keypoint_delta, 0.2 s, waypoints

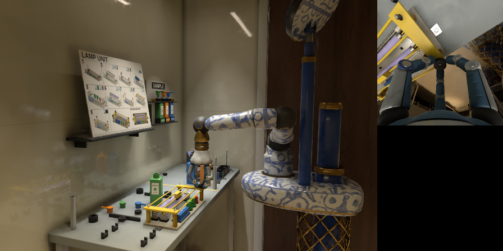R 56 353 1228, 1 100 0, 100 -1 6, 25, tips 0 -20 146, 17 11 147, -18 11 146. Base. Camera 430, 0 8 100, 100 0 0

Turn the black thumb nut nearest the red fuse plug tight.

R500501499498500475501500528t500495500i505502500m497502500 B500500500
